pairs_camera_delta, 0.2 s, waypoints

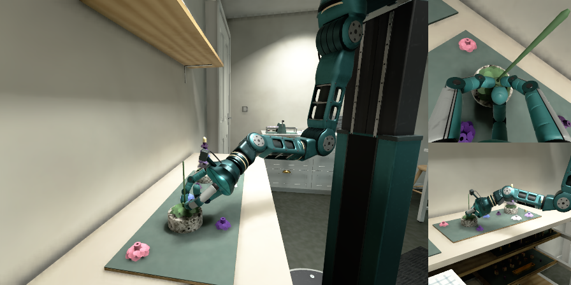R -70 160 517, -79 62 6, 0 -9 100, 17, tips 0 -18 143, 9 5 152, 19 -11 99. Camera 1149, -1 -98 -18

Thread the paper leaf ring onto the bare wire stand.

position x=+0 y=+0 z=+0 grip=-4 thumb thumb_x=+0 thumb_y=+2 thumb_z=-1 index index_x=+0 index_y=+0 index_z=-1 middle middle_x=+0 middle_y=+0 middle_z=+0
